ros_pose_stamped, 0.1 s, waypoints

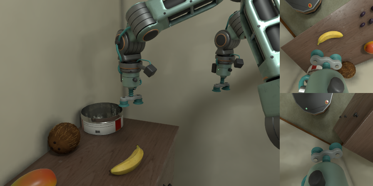R 453 74 997, 0 0 -100, 0 100 0, 40. L 440 458 1010, 0 0 -100, 0 100 0, 40. Camera -158 715 1270, 85 -41 -33, -43 -90 0
right_pose: {position: {x: 0.4527, y: 0.0744, z: 0.9974}, orientation: {x: 0.000, y: -1.000, z: 0.000, w: 0.000}}
right_gripper: {position: 0.0400}
left_pose: {position: {x: 0.4404, y: 0.4578, z: 1.0103}, orientation: {x: 0.000, y: -1.000, z: 0.000, w: 0.000}}
left_gripper: {position: 0.0400}

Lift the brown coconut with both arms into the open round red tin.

right_pose: {position: {x: 0.4530, y: 0.0746, z: 0.9691}, orientation: {x: 0.000, y: -1.000, z: 0.000, w: 0.000}}
left_pose: {position: {x: 0.4407, y: 0.4580, z: 0.9822}, orientation: {x: 0.000, y: -1.000, z: 0.000, w: 0.000}}
